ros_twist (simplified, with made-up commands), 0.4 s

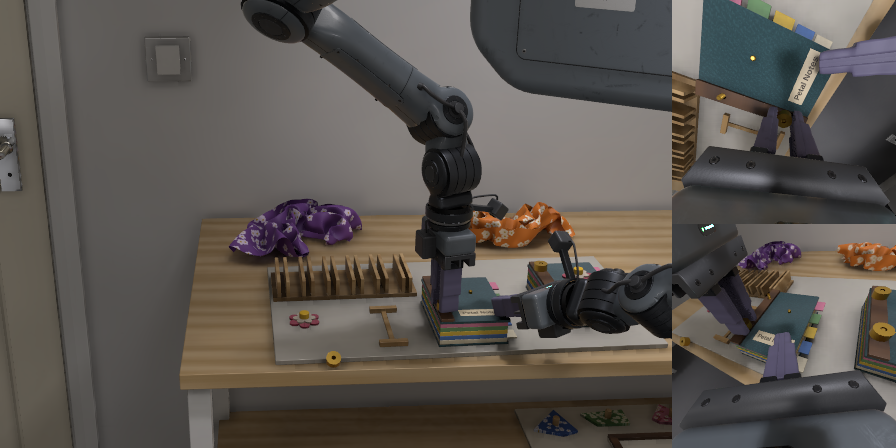R 359 243 68, 40 82 -41, 90 -44 0, 0. L 328 325 73, 1 0 -100, -70 -71 0, 21. Base. Camera -919 -149 731, 82 43 -38, 47 -88 1

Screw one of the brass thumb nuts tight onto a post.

right_twist: {linear: {x: 0.000, y: 0.000, z: 0.000}, angular: {x: 0.00, y: 0.00, z: 0.00}}
right_gripper: {position: 0.000}
left_twist: {linear: {x: -0.001, y: -0.001, z: 0.000}, angular: {x: 0.01, y: 0.01, z: -1.68}}
left_gripper: {position: 0.031}
cmd_vel: {linear: {x: 0.000, y: 0.000}, angular: {z: 0.000}}
